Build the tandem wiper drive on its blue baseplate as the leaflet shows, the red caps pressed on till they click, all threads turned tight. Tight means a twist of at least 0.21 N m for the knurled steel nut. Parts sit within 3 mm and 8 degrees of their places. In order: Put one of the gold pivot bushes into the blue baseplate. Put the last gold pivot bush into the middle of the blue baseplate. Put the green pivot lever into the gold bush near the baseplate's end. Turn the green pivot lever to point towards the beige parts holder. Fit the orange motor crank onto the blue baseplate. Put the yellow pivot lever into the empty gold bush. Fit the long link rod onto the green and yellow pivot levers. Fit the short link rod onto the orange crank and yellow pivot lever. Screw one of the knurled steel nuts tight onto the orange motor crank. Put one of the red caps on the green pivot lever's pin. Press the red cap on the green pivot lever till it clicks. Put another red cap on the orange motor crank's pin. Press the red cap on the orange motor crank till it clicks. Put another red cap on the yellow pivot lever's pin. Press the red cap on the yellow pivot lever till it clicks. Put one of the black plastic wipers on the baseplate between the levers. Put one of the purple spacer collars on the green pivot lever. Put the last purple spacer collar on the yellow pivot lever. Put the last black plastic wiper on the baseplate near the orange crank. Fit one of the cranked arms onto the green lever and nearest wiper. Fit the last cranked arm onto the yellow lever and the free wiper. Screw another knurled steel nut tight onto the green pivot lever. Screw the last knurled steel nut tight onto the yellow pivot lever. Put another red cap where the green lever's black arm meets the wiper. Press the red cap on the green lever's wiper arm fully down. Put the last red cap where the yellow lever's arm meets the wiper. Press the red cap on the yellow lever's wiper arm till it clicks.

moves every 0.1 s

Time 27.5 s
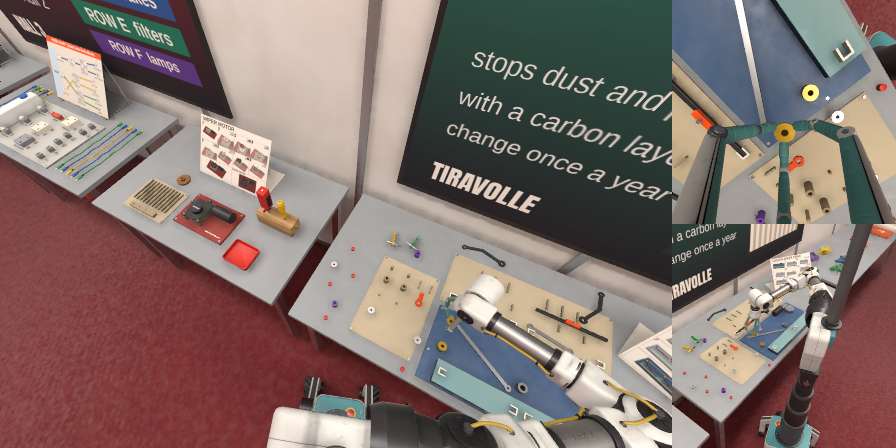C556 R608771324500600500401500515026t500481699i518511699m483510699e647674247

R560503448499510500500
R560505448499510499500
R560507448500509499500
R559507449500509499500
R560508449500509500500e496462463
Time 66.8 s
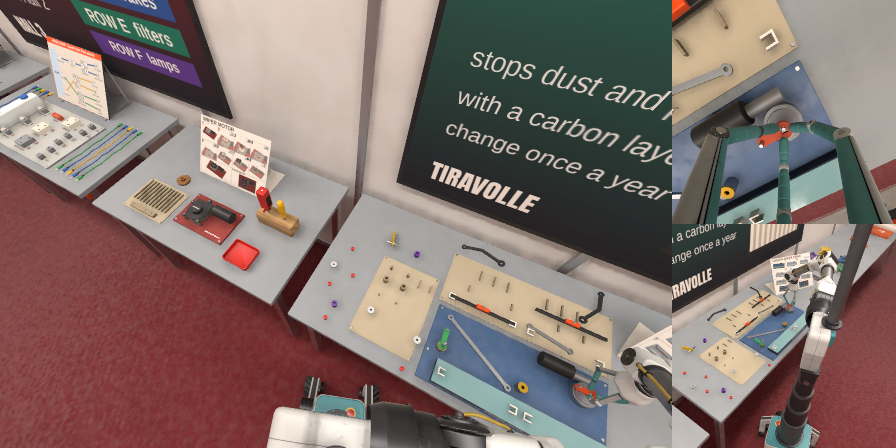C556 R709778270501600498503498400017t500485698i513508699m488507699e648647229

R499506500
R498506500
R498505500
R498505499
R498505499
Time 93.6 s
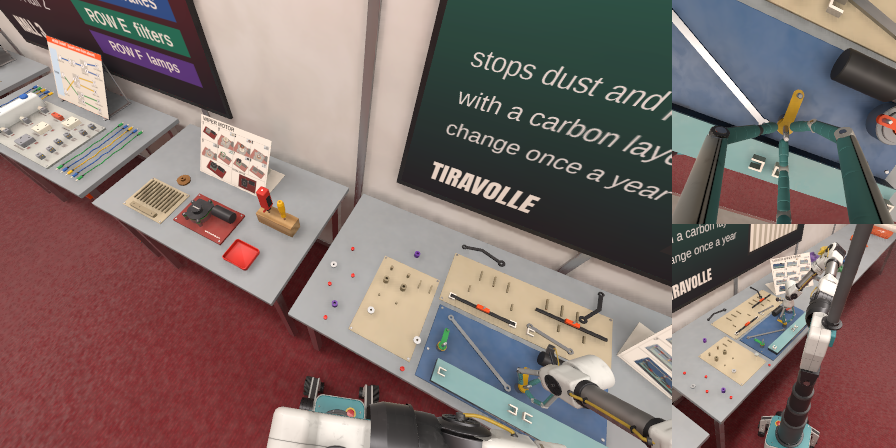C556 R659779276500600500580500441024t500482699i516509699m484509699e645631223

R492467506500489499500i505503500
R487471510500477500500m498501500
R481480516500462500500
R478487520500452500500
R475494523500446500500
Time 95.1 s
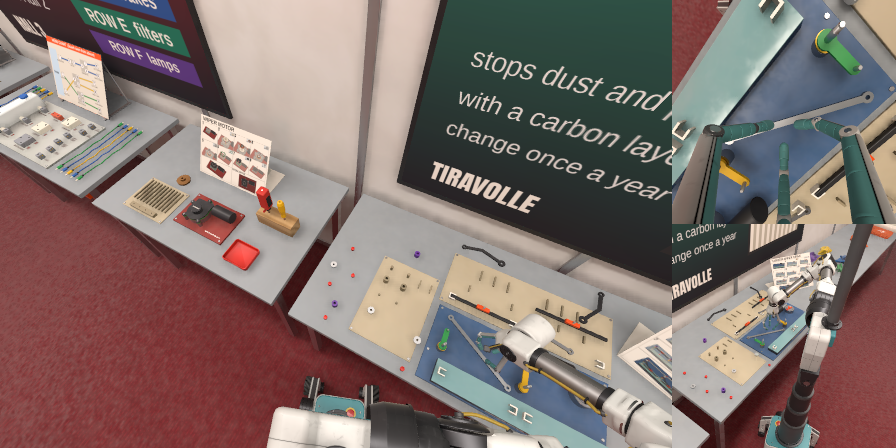C556 R634782302500600500523500597035t500476699i521512699m479512699e649653230

R487513511500474500500
R492507506500485500500
hold
hold
hold
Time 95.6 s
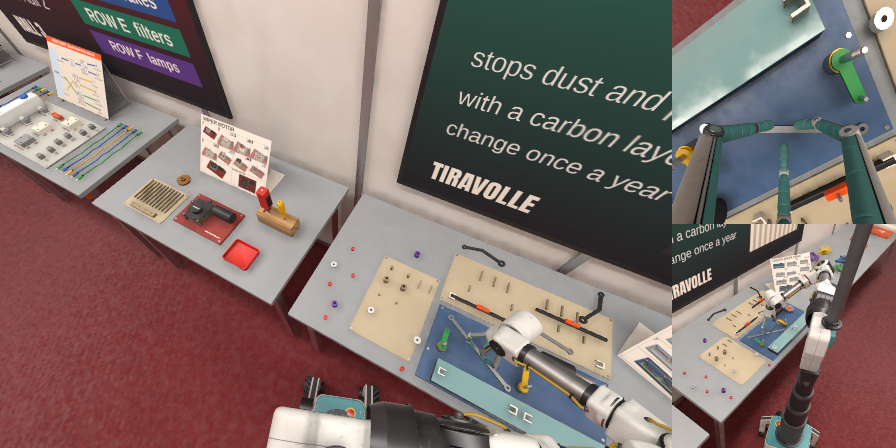C556 R631785305499600500499500600035t500476699i521512699m479512699e649661231

hold
R498500499
R498502499501500499500
R498504498
R498506498
R498506499
R499506499
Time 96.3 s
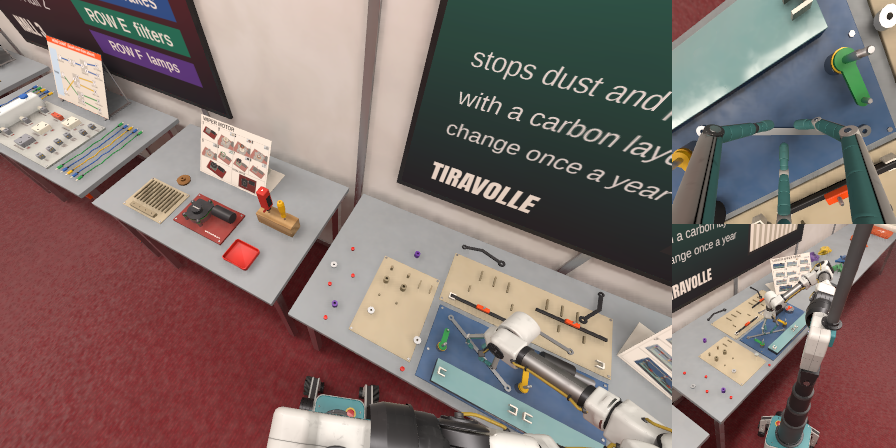C556 R630788305500600501499499600035t500476699i521512699m479512699e649662231

R499506499
R499506499
R498506499
R499506499
R499506499
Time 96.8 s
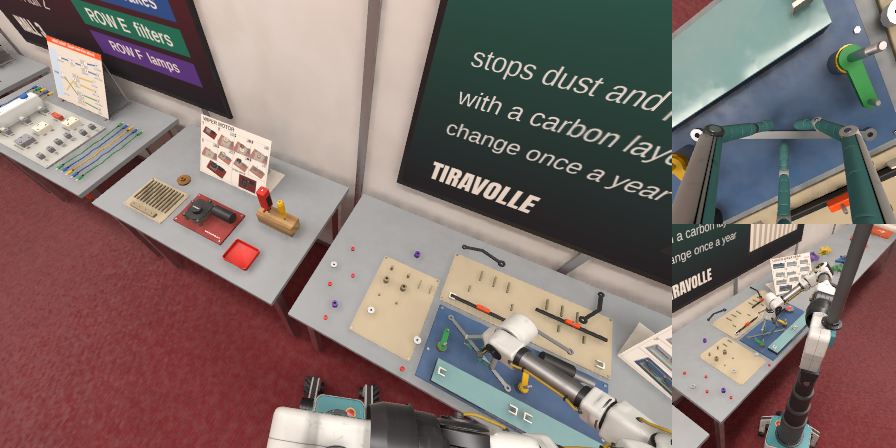C556 R630791305500600501499499600035t500476699i521512699m479512699e648665231

R499505499
R498503499
R499499499
hold
hold
hold
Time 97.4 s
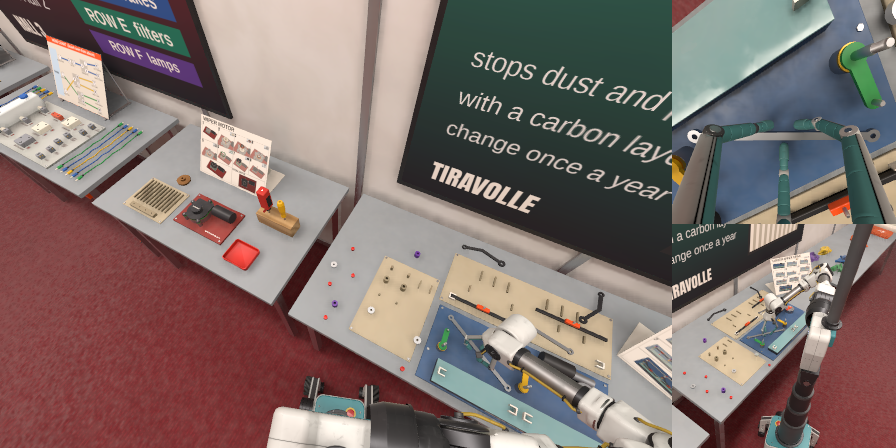C556 R631792305500600501499499600035t500476699i521512699m479512699e648666231

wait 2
Ri500501501
Rt500504500i496498500m504498500
hold
Rt500504500i495498500m504498500
Rt500504500i496498500m504498500
Ri496498500m504498500
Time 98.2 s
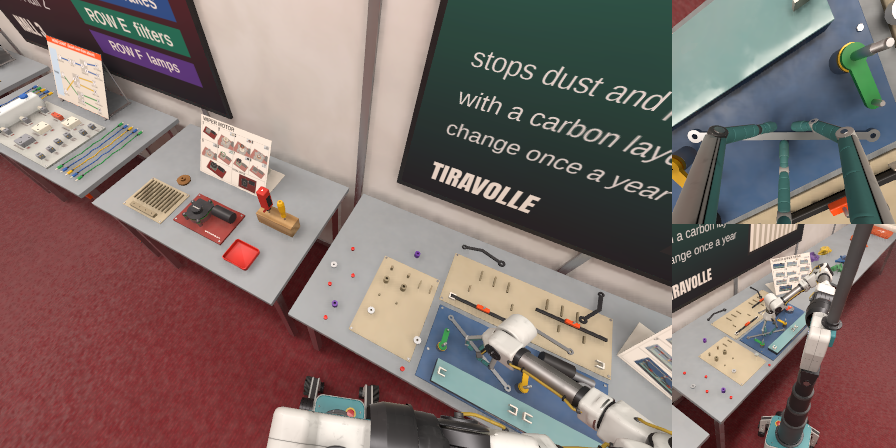C556 R631792305500600501499499600024t500482699i516509699m484509699e649666231

Rt500504500i496498500m504498500
Rt500504500i496498500m504498500
Ri496498500m504497500
Rt500504500i496498500m499500500
R498500499t500504500i495498500m499500500
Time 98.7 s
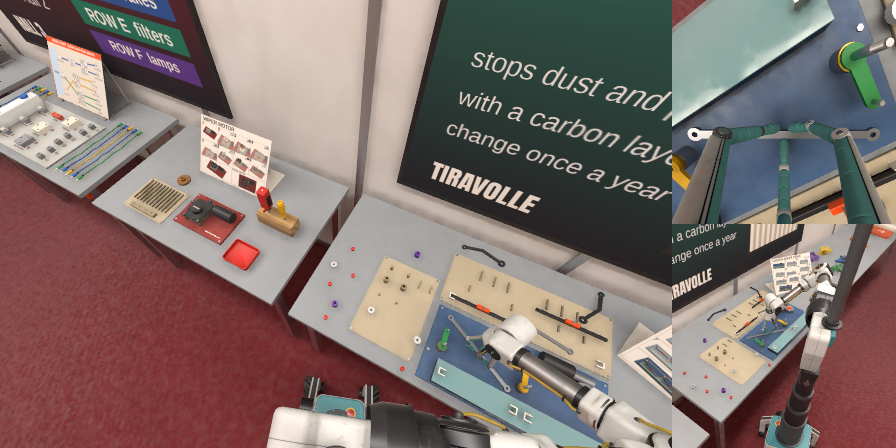C556 R631792305500600501499499600016t500487699i512506700m486508700e649666231

Rt500504500i495498500
R499501499t500505500i495497500
Rt500505500i495497500
Rt500505500i495497500
Rt500506500i495498500
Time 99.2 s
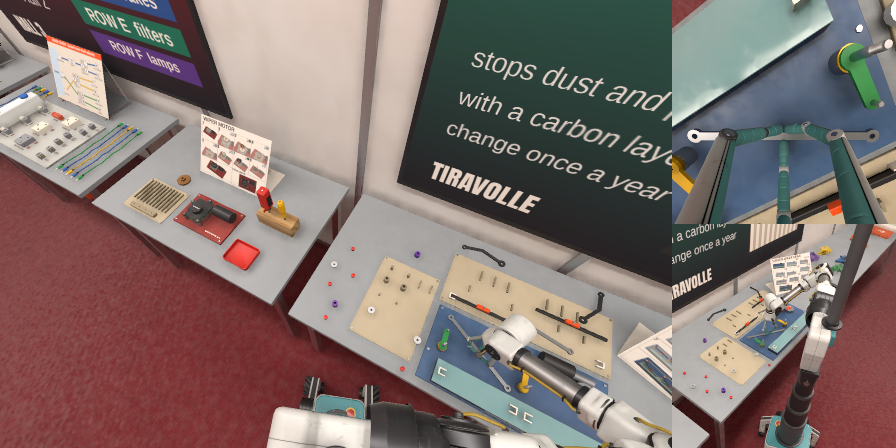C556 R631792305500600501499499600011t500492700i507504700m484509700e649666231

Rt500506500i495498500
Rt500508496i489494495m512493496
Rt500515492i480489489m523487490
R499501500t500521489i473485484m530482486
Rt500520491m529483487
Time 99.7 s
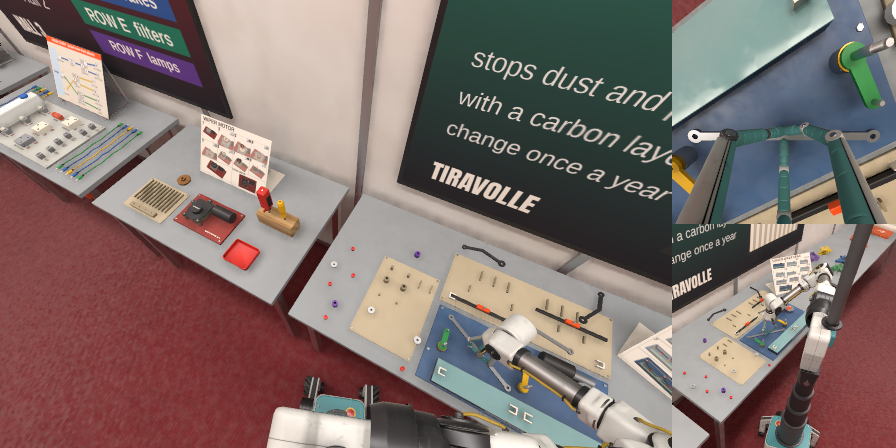C556 R631792305500600501499499600002t500496698i504502699m488507697e649666231

Rt500516493i477488488m524486490
Rt500517493i476487488m523487491
Rt500518493i475486487m524486490
Rt500519492i474486486m525486489
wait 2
R499490499
R499478499
R499463500
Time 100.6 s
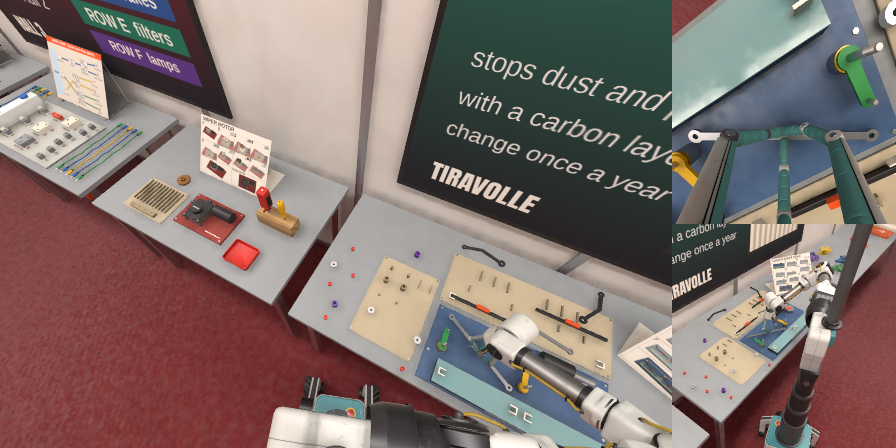C556 R630788305500600501499499600002t500496698i504502699m488507698e648664231

R499453500t500518492
R499448500
R501450501500497500500
R503467504499485500500
R506486508499473500500
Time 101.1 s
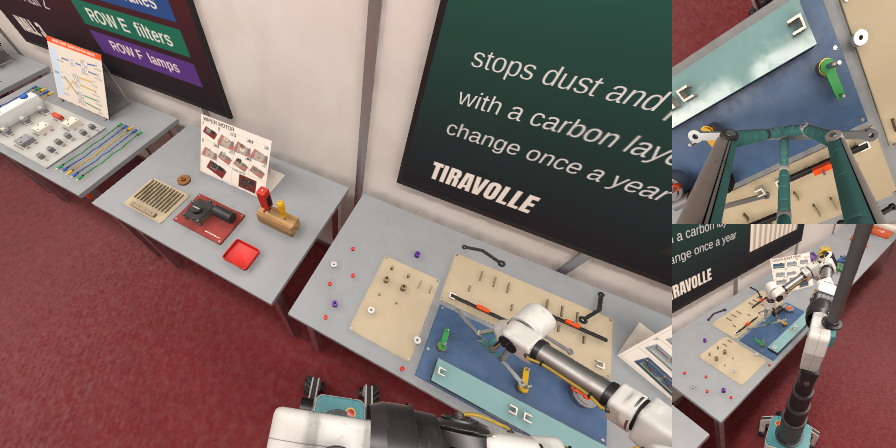C556 R632770306501600501490499600002t500496698i504502699m488507698e649648230

R507506510499465500500
R509515511499464500500
R507516508499470500500
R505512506499478500500
R502506503500488500500
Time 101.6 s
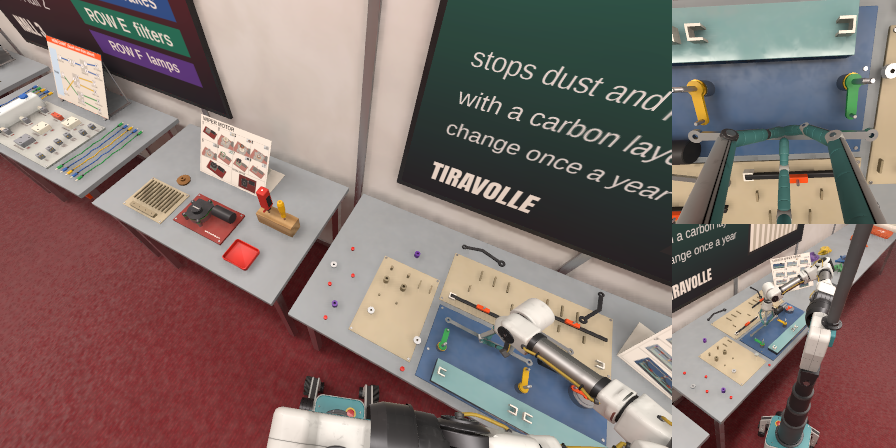C556 R635775310500600499449501586003t500496698i504502699m488507698e649657231

hold
hold
hold
hold
R499499494501500500500
R499499488502500500500
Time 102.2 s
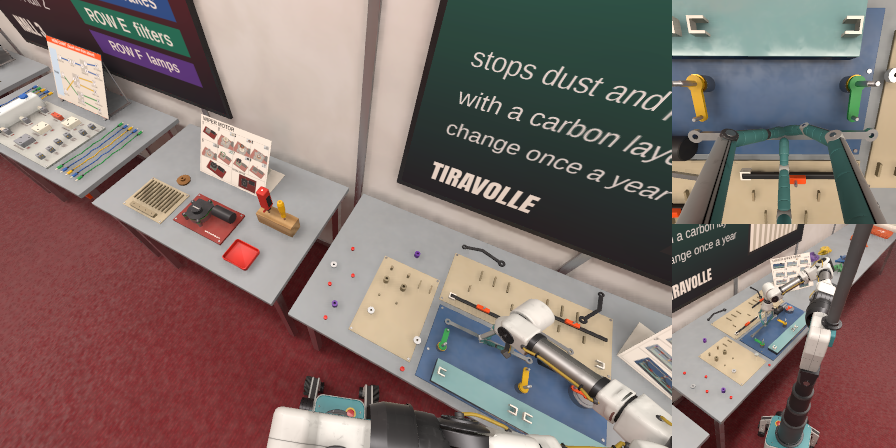C556 R635776309500600500447500585003t500496698i504502699m488507698e649657231

R499499484503500501500
R499499483504500501500
R499501485
R499502489502500501500
hold
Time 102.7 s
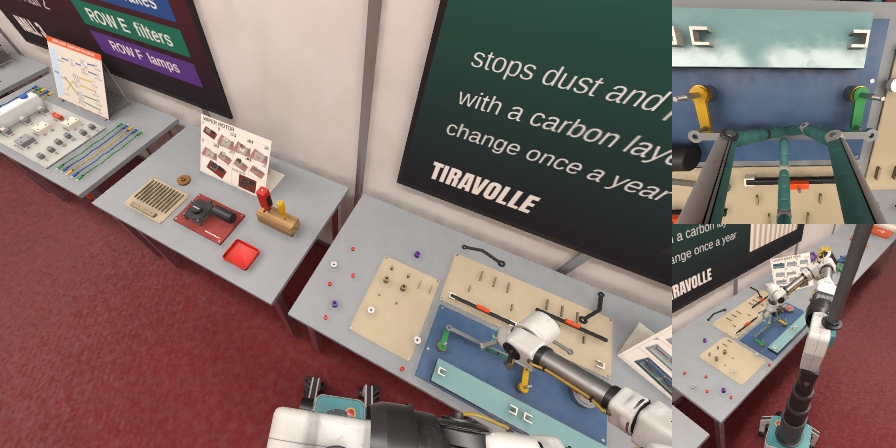C556 R635777304499600504447496585003t500496698i504502699m488507698e648647230

hold
hold
R499499499
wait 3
R498499499
R498500499
R498502499
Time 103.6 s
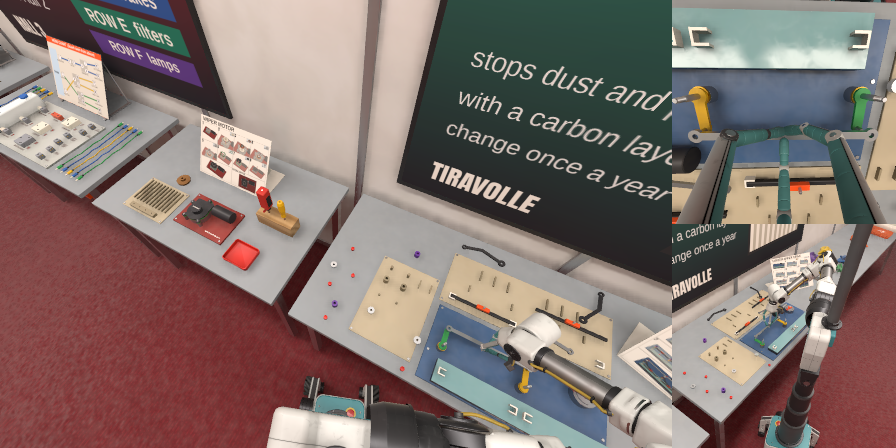C556 R635777303498600504447496585003t500496698i504502699m488507698e648646230

R499504499
R499504499
R500503499
R501501498
hold
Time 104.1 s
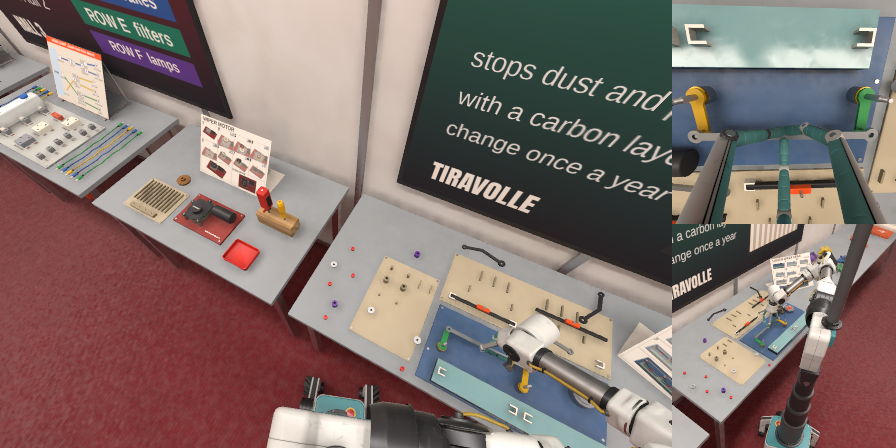C556 R635779303498600504447496585003t500496697i504502699m488507698e648648230

hold
hold
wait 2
R498500499500500499500
R498502500500500498500
R498505500
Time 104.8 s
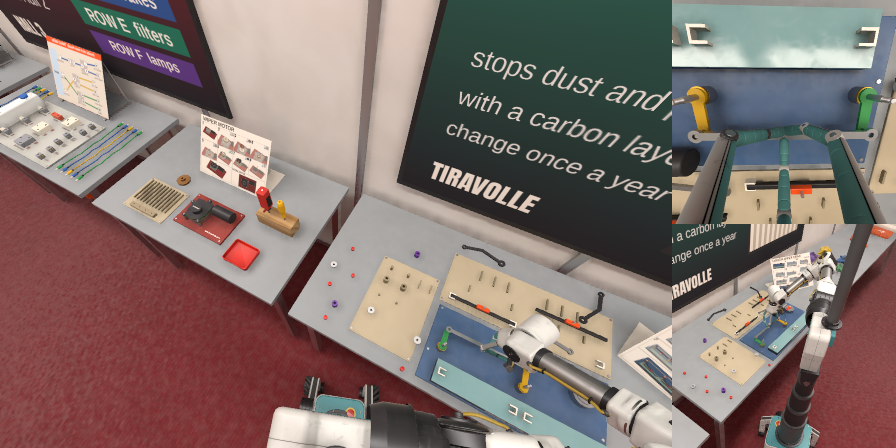C556 R636780303499600504447496585003t500496697i504502699m488507698e649648230

R498506500
R498506500
R498506499
R499504499
R499502499
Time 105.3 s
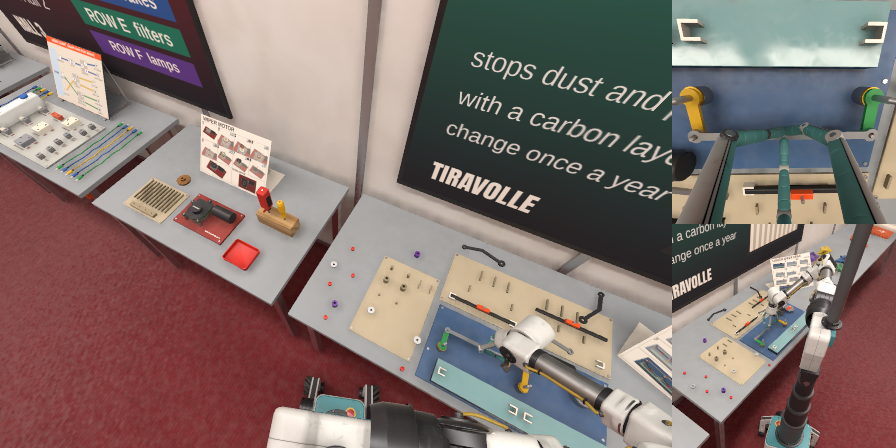C556 R635783303500600504447497585003t500496697i504502699m488507698e649652230

hold
hold
R499499499
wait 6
Rt500516494i477487488m523486490
Rt500503497i491495494m512493495
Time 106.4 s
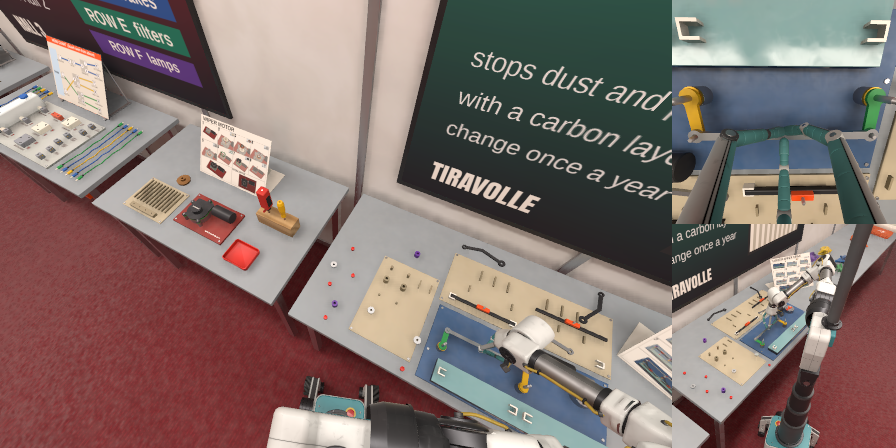C556 R636783303500600504447496585003t500496698i504502699m488507698e649652230

Rt500487501i509505500m498501500
Rt500480502i516510501m492505501
Ri515510502m490506502
hold
R499499498m498501500
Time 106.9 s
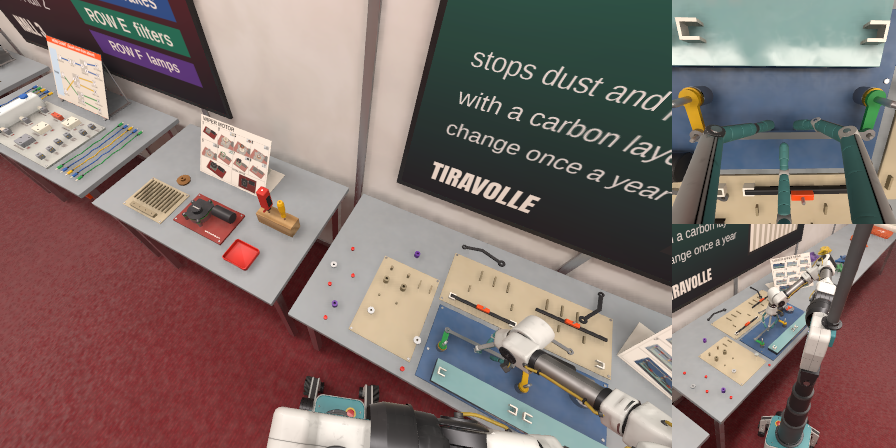C556 R636783303500600504447496585035t500476699i520512699m479512700e649652230

hold
hold
hold
R501488500
R507479501499503500500
R521474505499511500500
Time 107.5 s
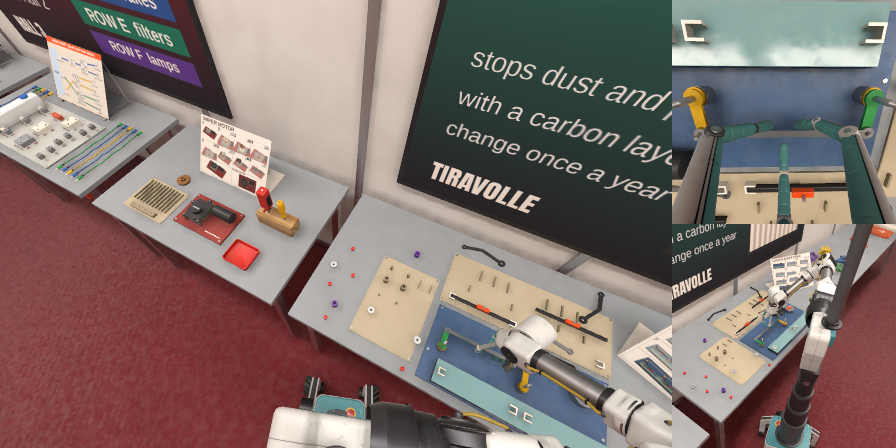C556 R636780303500600504448497585035t500476699i520512699m480512699e648649230

R536478508499520500500
R552484511499529500500
R562488513499534500500
R568493514499536500500
R570497514499537500500
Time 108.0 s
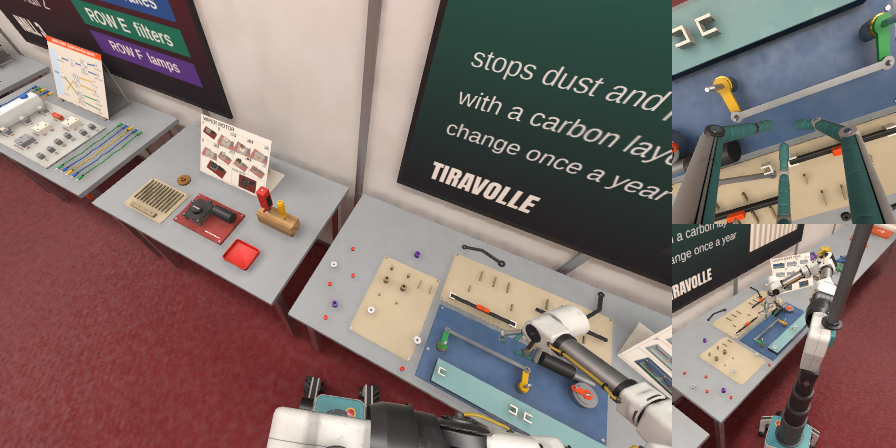C556 R658774308501600502485498599035t500476699i520512699m479512699e649649230

R570505514499537500500
R569512514499536500500
R567519513499535500500
R564524512499534500500
R557525511499530499500
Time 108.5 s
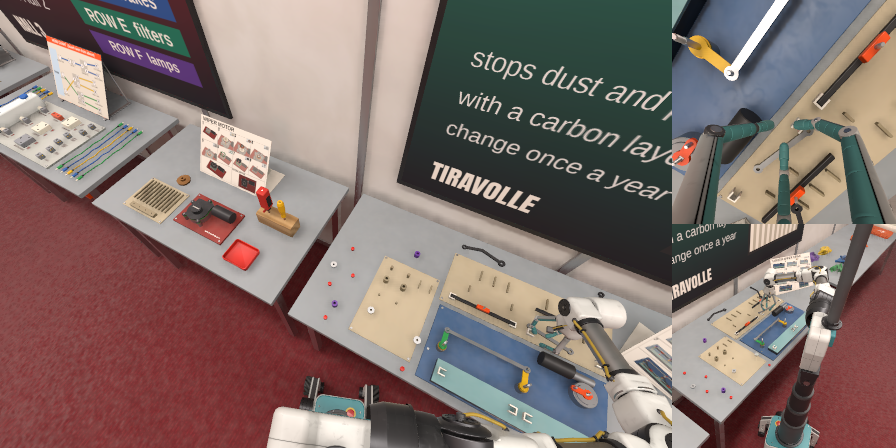C556 R688779314499600501536500593035t500476699i520512699m479512699e647674237

R548523509499526499500
R535517507499519499500
R524511504500514498500
R512505502
R505501500500503498500
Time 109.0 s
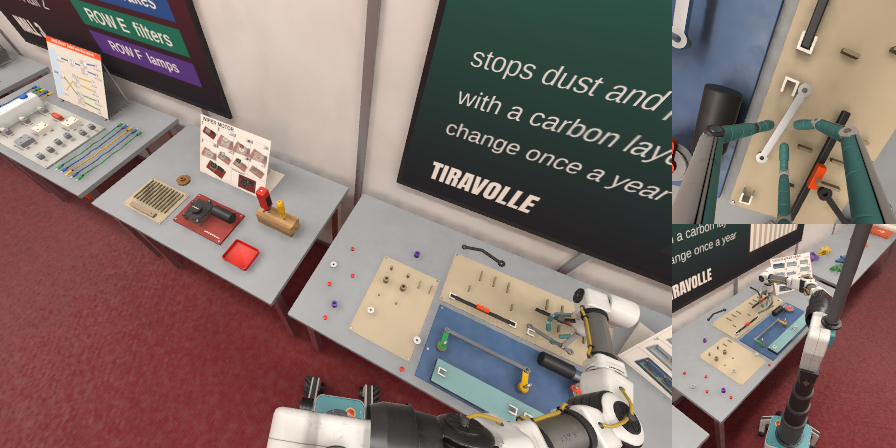C557 R703787317499600500561501579035t500476699i520512699m479512699e641689251

R500498499
hold
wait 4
R498497498
hold
hold
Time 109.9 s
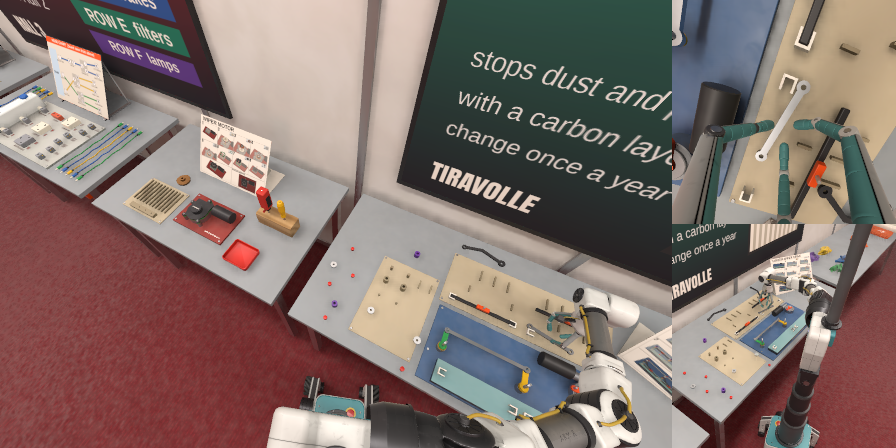C556 R703787317500600500561500579035t500476699i520512699m479512699e641690252

hold
R497498498
R497500498
R497502498500501500500
R497504498
R497505499
R496506498
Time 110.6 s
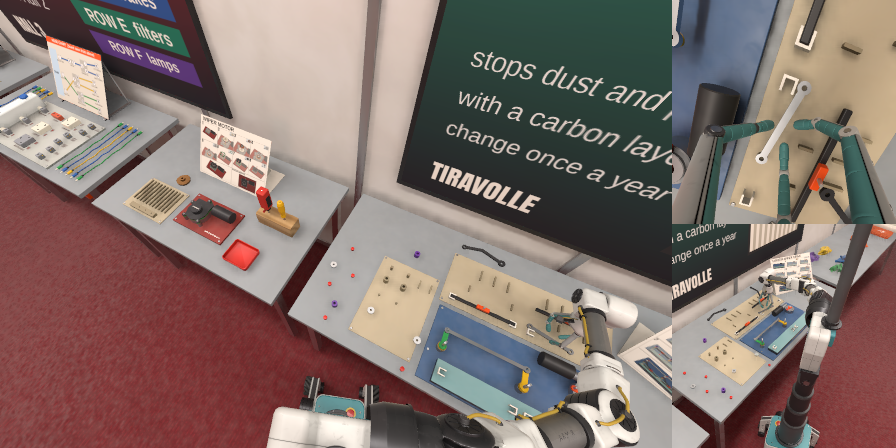C557 R703789317499600500562501579035t500476699i520512699m479512699e641690252

R497505498
R497505498
R498505498
R497505499
R497505498500500499500
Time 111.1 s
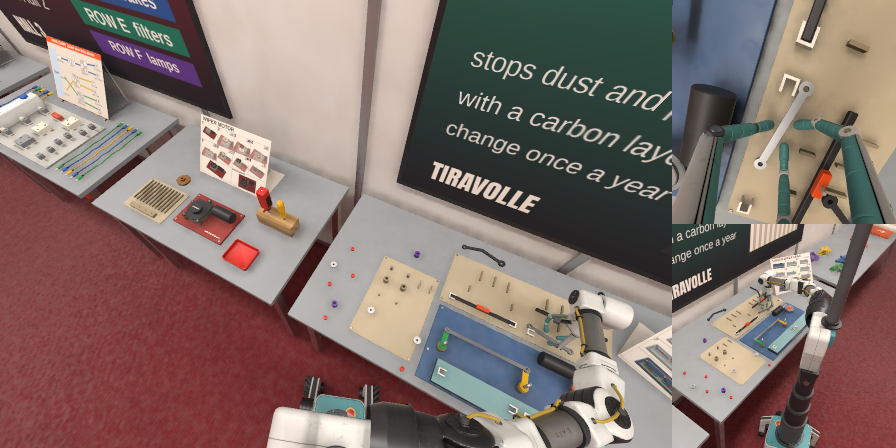C556 R703792317499600500562501579035t500476699i520512699m479512699e640692253

hold
R498501498
R498498498
hold
hold
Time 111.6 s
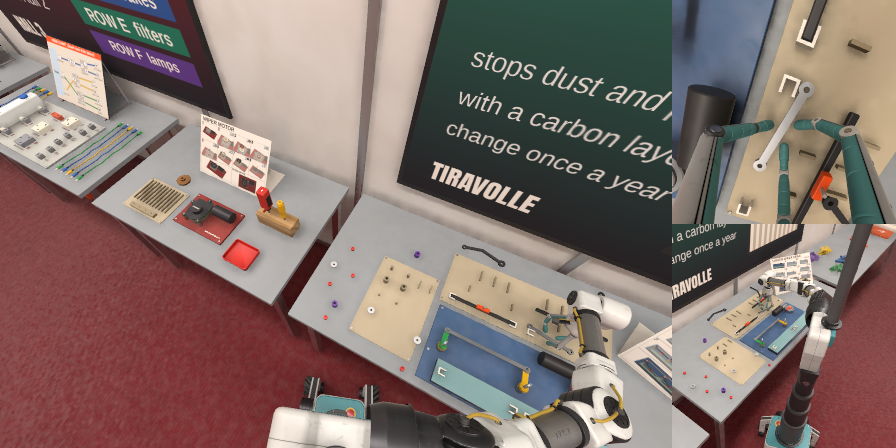C556 R703793317500600500562500579035t500476699i520512699m479512699e640692253

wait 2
R498498499
Rt500505500i496497500m504498500
hold
Rt500505500i496498500
Rt500505500i496498500m504498500
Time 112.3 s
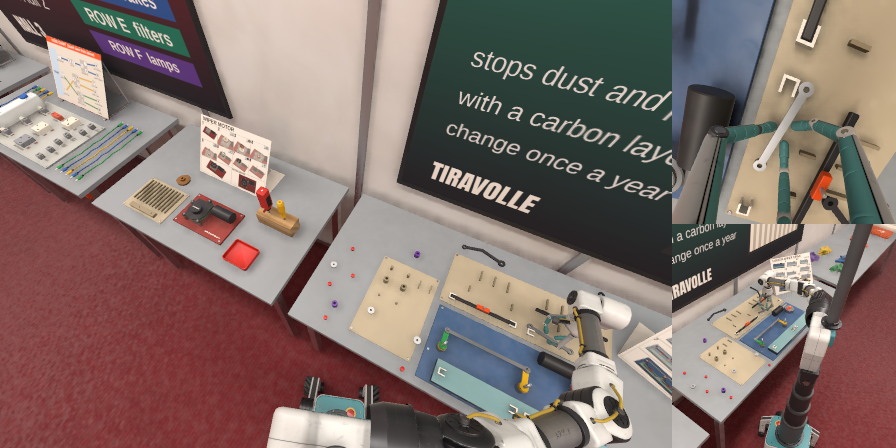C556 R703793317500600500562500579026t500482699i517510699m483510699e640692253

Rt500505500i496498500m503498500
Rt500505500i496498500m503498500
R498498498t500501500i496498500m503498500
R498499498i496497500m504498500
R498500498i496497500m504497500
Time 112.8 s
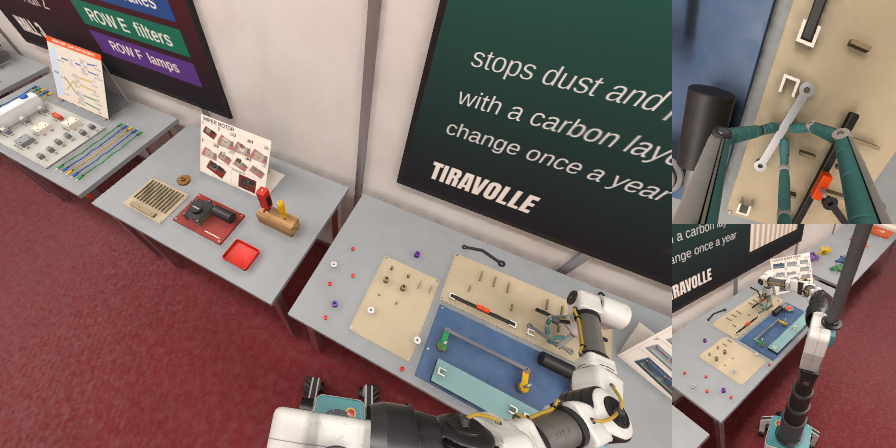C556 R703793317500600500562500579017t500484700i512508700m488508699e640692253

Ri496497500m504497500
R498501498i496497500m504497500
Rt500501500i495496500m504497500
Rm505496500
Ri495496500m505496500
Ri495496499m505496499
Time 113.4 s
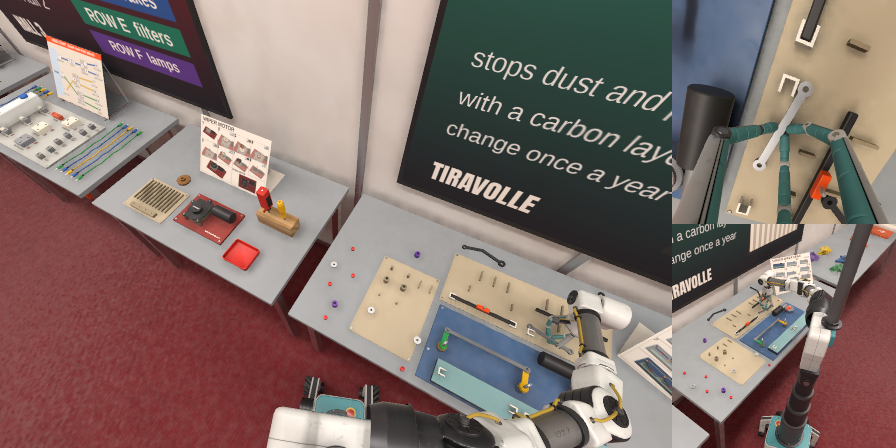C556 R703793317500600500562500579011t500483700i508505700m492505700e640693254

Rt500502499i494496499m505496499
Rt500510496i490493495m510493495
R497501498t500519493i481488490m519487490
Rt500525491i473483485m527483485
Rt500524491
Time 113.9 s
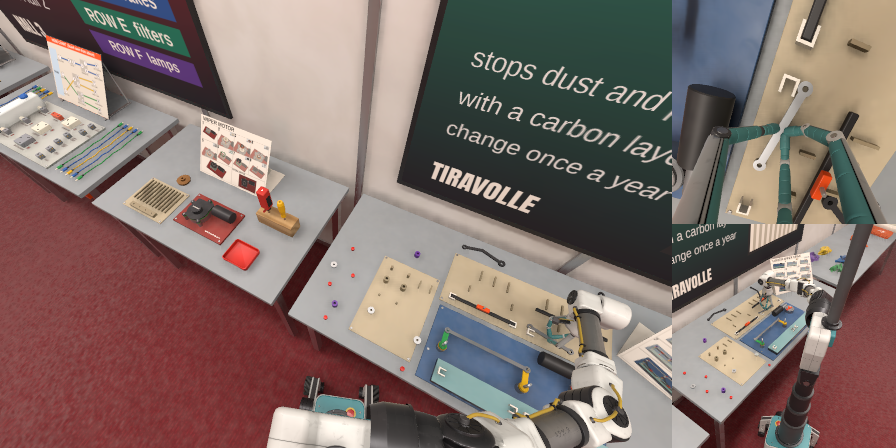C556 R703793317500600500562500579004t500486698i504504699m496504699e640693254

Rt500518494i479486489m522486489
Rt500517494i478486488m523486488
Rt500518493i477485487m524485487
Rt500519493i475484486m525484486
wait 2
R498492498
R497481497
R494467489501498500500
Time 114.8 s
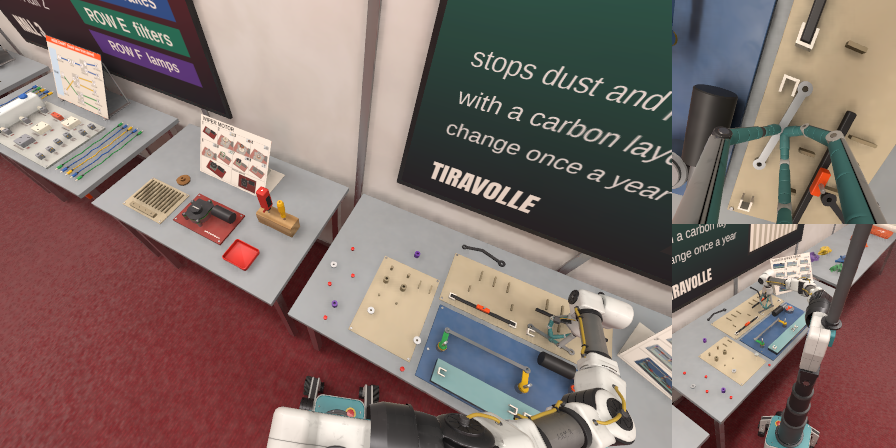C557 R703790317500600499562500579002t500488698i503503699m496503699e640692252

R488458478501495500500
R481457464501491500500
R473460454500488500500
R467471447500485501500
R463483444500484501500
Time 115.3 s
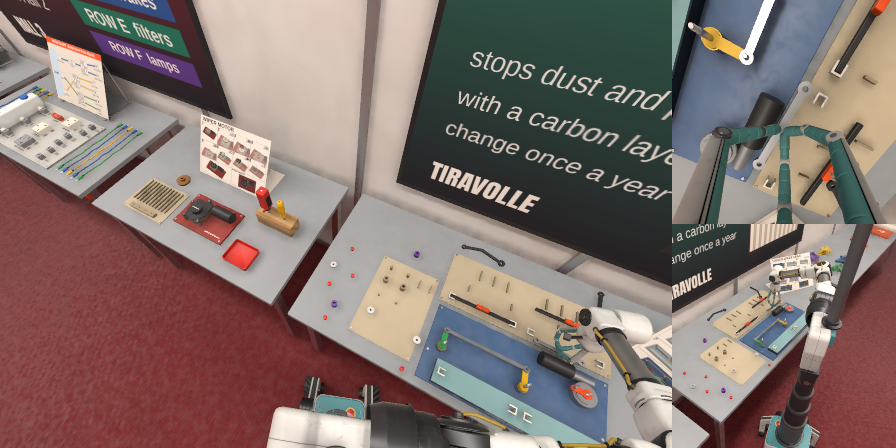C556 R694775301501600500549499587002t500488698i503503699m496503699e648663233

R468495450500486501500e499427495
R477503461500490501500e497461498
R487505476
hold
R498500495500499501500
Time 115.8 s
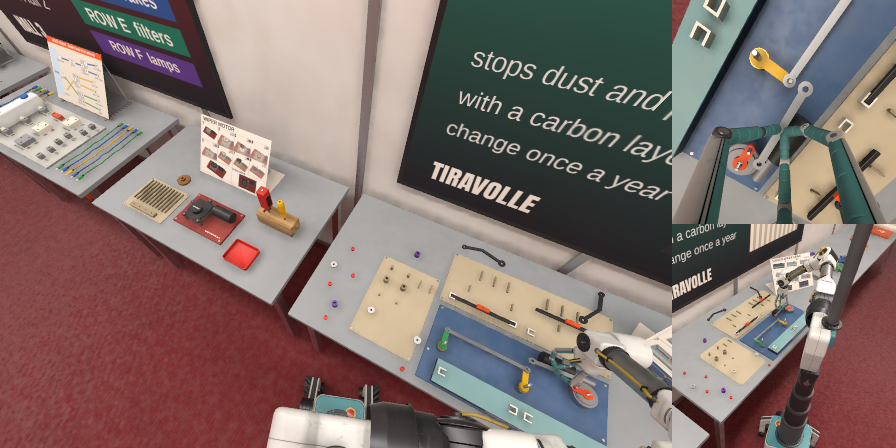C556 R687776289500600500539499592002t500488698i503504699m496504699e647641231

R498499498
hold
hold
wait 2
R499499500
R499499501
